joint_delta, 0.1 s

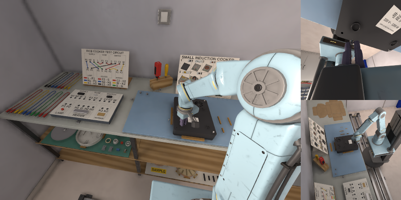R joints -7 14 11 122 -22 60 -32, 412 91 107, -10 -7 -99, 60 -80 0, 8. Torso joints 404. Base. Camera 22 198 599, 74 12 -67, 16 -99 0

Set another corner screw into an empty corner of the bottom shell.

R522442513588630296540492 B500500500
